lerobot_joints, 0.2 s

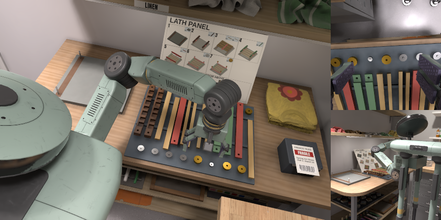R joints 1 114 62 104 59 108 62, 421 -354 965, 0 -1 -100, -2 100 -1, 98. Torso joints 501. Base. Camera -45 -306 1682, 62 12 -77, 28 -96 8
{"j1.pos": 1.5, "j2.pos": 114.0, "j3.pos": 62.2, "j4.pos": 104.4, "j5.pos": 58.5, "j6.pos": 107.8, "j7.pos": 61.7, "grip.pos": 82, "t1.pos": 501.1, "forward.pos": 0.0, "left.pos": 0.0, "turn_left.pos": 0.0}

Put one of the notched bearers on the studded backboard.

{"j1.pos": -6.8, "j2.pos": 110.5, "j3.pos": 59.5, "j4.pos": 111.4, "j5.pos": 58.3, "j6.pos": 108.5, "j7.pos": 62.8, "grip.pos": 52, "t1.pos": 501.2, "forward.pos": -0.2, "left.pos": 0.2, "turn_left.pos": 0.0}
